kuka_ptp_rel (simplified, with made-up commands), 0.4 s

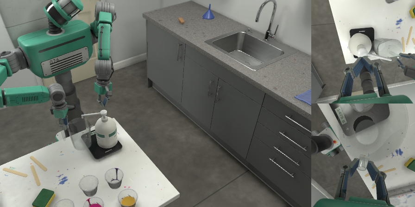R joints 102 44 74 120 93 79 -153, 422 -213 963, 0 0 -100, 73 -68 0, 23. L joints 137 -13 31 79 -7 -54 35, 523 -26 1068, 0 -13 -99, 0 -99 13, 0. Torso joints 346. Base. Camera 1593 -609 2040, -58 51 -63, 66 75 1

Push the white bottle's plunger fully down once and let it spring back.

R: PTP_REL {A1 0.20, A2 -1.03, A3 -0.07, A4 1.94, A5 -0.23, A6 -0.16, A7 2.30}
R: GRIP(0.0)
L: PTP_REL {A1 -0.03, A2 -0.04, A3 0.00, A4 -0.07, A5 0.00, A6 -0.04, A7 0.02}
